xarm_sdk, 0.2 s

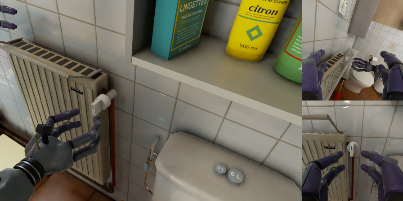R 498 -197 858, 99 8 -12, 8 -100 4, 48, tips 22 -34 176, 22 33 176, -22 33 176, -22 -32 176. L 506 122 1069, 23 -97 -8, -92 -24 30, 151, tips 22 88 176, 22 -88 176, -22 -88 176, -22 88 176. Camera 174 -527 1325, 71 30 -64, 47 -88 10
right.set_servo_cartesian([497.9, -197.3, 858.0, 161.5, -82.5, 23.2])
right.set_gripper_position(268)
right.move_thumb(22.1, -34.3, 176.2)
right.move_index(22.1, 32.5, 175.8)
right.move_middle(-22.1, 32.5, 175.8)
right.move_ring(-22.1, -32.4, 175.8)
left.set_servo_cartesian([506.0, 122.2, 1068.6, 105.0, -71.6, -1.1])
left.set_gripper_position(850)
left.move_thumb(22.1, 87.6, 175.9)
left.move_index(22.1, -87.7, 175.8)
left.move_middle(-22.1, -87.7, 175.8)
left.move_ring(-22.1, 87.7, 175.8)

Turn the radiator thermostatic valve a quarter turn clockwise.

right.set_servo_cartesian([497.0, -191.8, 867.2, 156.4, -87.6, 25.3])
right.set_gripper_position(278)
right.move_thumb(22.1, -34.2, 175.5)
right.move_index(22.1, 35.0, 176.3)
right.move_middle(-22.1, 35.0, 176.3)
right.move_ring(-22.1, -34.9, 176.3)
left.set_servo_cartesian([506.3, 121.4, 1068.6, 105.2, -71.6, -1.3])
